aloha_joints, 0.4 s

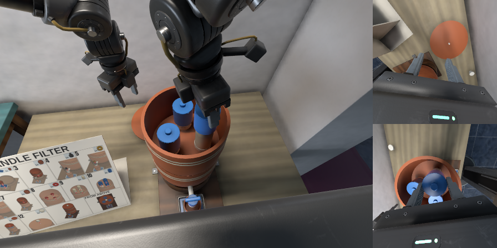R joints 137 4 -104 130 -63 33 109, 344 -83 407, 5 -19 -98, -97 -26 0, 55. L joints 114 11 -128 97 -55 20 -134, 540 131 261, 0 0 -100, 79 -62 0, 54. Torso joints 735. Base. Head -7 57. Camera 120 -9 717, 54 -7 -84, -13 -99 0
[1.997, 0.196, -2.230, 1.700, -0.955, 0.343, -2.335, 0.49, 2.388, 0.069, -1.815, 2.261, -1.094, 0.581, 1.898, 0.50, 0.735, 0.000, 0.000, 0.000, -0.131, 1.000]

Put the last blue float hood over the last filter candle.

[1.997, 0.196, -2.230, 1.699, -0.955, 0.343, -2.336, 0.49, 2.357, 0.052, -1.823, 2.289, -1.090, 0.528, 1.936, 0.47, 0.735, 0.000, 0.000, 0.000, -0.130, 1.000]
